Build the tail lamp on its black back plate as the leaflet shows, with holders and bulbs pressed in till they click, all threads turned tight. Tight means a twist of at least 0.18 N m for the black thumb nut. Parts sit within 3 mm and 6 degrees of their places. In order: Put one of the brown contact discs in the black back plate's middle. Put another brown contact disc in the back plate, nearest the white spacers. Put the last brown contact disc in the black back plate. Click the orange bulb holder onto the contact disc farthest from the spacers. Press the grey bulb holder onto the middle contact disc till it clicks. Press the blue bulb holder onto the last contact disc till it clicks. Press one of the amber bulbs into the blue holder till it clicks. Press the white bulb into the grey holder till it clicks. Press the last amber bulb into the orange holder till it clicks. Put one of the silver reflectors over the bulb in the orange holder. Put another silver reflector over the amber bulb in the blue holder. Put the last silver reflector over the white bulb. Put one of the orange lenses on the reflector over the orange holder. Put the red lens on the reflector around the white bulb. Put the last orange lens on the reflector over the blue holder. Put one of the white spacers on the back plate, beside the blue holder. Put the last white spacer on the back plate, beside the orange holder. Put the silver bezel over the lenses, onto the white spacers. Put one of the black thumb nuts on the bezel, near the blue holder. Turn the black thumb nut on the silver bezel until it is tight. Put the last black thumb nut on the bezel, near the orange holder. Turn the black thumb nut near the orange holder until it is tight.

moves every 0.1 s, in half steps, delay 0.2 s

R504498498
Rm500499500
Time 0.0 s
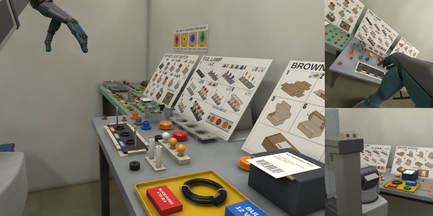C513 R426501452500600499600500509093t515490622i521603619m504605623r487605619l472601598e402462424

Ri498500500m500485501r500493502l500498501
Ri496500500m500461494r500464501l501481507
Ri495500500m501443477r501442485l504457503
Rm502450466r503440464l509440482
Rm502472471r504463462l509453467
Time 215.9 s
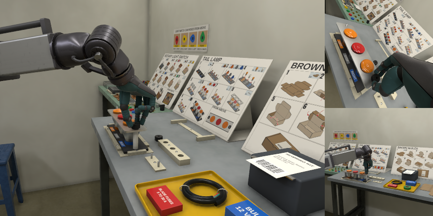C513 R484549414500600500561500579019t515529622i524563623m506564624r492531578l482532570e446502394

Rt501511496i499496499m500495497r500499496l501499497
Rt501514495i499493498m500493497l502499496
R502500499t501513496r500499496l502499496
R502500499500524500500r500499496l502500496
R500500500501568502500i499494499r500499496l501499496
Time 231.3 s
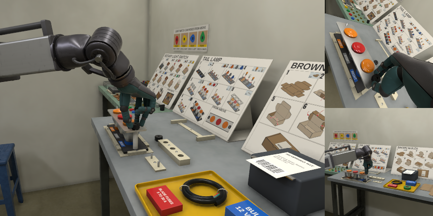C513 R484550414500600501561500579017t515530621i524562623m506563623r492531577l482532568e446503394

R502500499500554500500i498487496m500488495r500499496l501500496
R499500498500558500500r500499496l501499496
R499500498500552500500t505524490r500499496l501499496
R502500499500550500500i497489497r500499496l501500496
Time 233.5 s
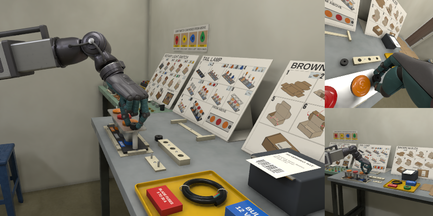C513 R484549414500600500588500453018t509530621i525561623m506566623r492528565l484531556e432503422

R499484498t501497500i499503501m500503500
R502476499t502495500i500509501m500506500r500500503l500499503
R511474508500496500500t503492501i499512500m500509500r500500505l499500508
R523480517500490500500t504492501i499511500m500509500r499502508
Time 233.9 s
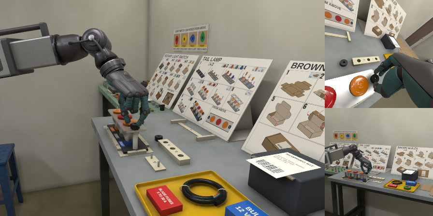C513 R484546414500600501588500453025t510527621i524565623m506569623r492528566l484530557e433500422

R542500532500482500500t503495500i499506499m500505499r499502506l499502509
R557520544500476500500t502498500i500502499m500501500
R559536555500472500500m500499500r500501503l500501505
R551546561500470500500r500501503l500501504
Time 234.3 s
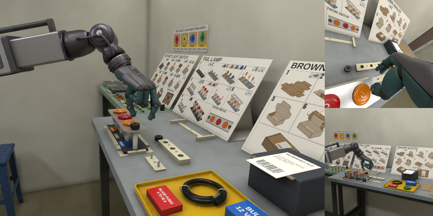C513 R492546421500600500594500465041t514520622i524576623m506577623r491530575l482531566e440499425

R535554563500474500500
R520558555502480499500
R507548539502486499500
R501534520
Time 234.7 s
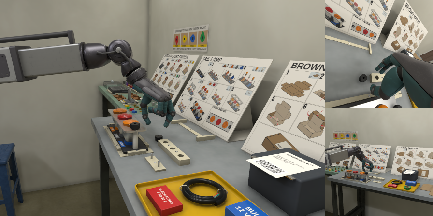C513 R500557434499600500599501483041t514519622i524576623m506576623r491531578l482532570e448508432

R500518504
hold
hold
hold
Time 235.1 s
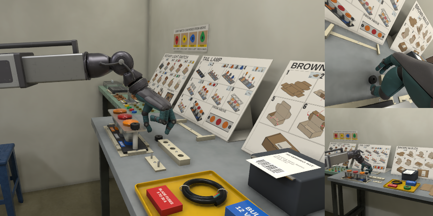C513 R500561436499600500599501486041t514519622i524576623m506576623r491531578l482532570e447512433

hold
R502508499t501502500i500498500m500498500
R502516499t501505500i500495500m500495500
R502520499m500495500
R501522497t500504500i500495500m500495500
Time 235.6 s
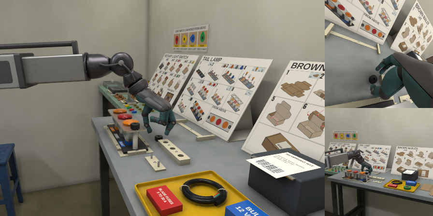C513 R500563436499600500599501486037t515521622i524574623m506574623r491531578l482532570e448514433

R501518497t500504500i500495500m500495500
R502510499t500504500i500495500m500495500
R500504500t500504500i500495500m500495500
Rt500504500i500495500m500495500
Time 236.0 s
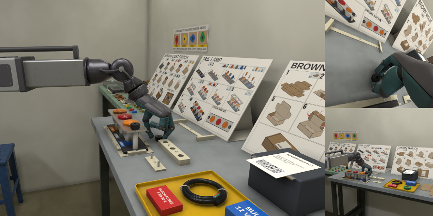C513 R500567436499600500599501486025t515526622i524567623m506567623r491531578l482532570e448517433

Rt500504500i500495500m500495500
Rt499500500i500495499m500497500
Rt500505499i499498500m500498499
Rt501511496i499497499m500496497r500499496l501500498
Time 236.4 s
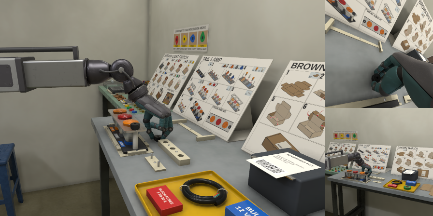C513 R500567436499600500599501486020t515528623i524563623m506563624r491531578l482532570e447517433

R502502499t502516494i499495499m500494497l501499496
Rt501514495r500499496l502499496
Ri499492498m500493497r500499496l502499496
Rr500499496l501500496
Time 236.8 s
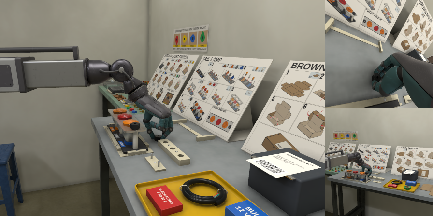C513 R500567436499600500599501486017t516531621i524563623m506563623r492530575l483531566e448517433

Rr500499496l501499496
Rr500499496l501499496
R499498498500498500500r500499496l501500497
R498486501
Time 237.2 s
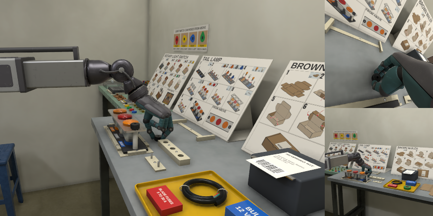C513 R500567436499600500599501486017t516530621i524562623m506563622r492529571l484530561e448517433

R495470507500496500500r500499496l500501498
R479452529500486500500
R462442552500474500500r500500496l500500499
R447442562500468500500
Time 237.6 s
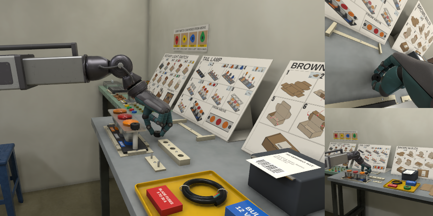C513 R498561439500600500600500491017t516530621i524562623m506563622r492528567l484531558e445512435

R435448561500464500500
R429454558500462500500
R425458555503460501500
R422464553503460501500
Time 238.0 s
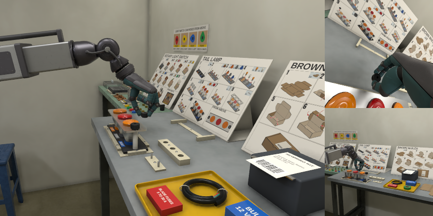C513 R484549453501600499598500518017t516530621i524562623m506563622r492528565l483531557e433502440

R422472550501462502500
R428486547501464502500
R439500543501468502500
R462514527501480502500
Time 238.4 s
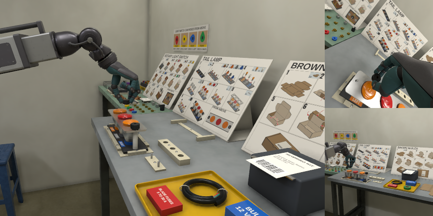C513 R467543464501600500589499545017t516530621i524562623m506563622r492528565l483531557e420498443

R484522513501490502500
R497518504
hold
hold
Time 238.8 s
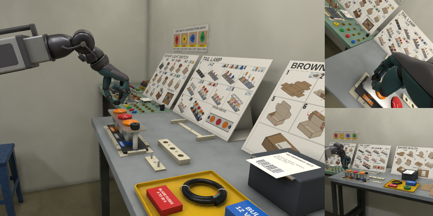C513 R462546468500600500584500554017t516530621i524562623m506563622r492528565l483531557e416501444

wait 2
R499502498
R499506498
R501508497
R501510497
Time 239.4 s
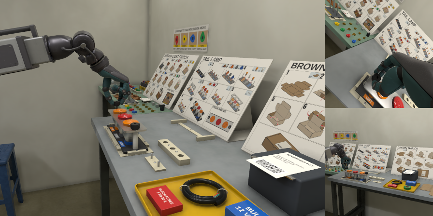C513 R461547468500600500584500553017t516530621i524562623m506563622r492528565l483531557e416501444

R502512499
R502500499
hold
hold
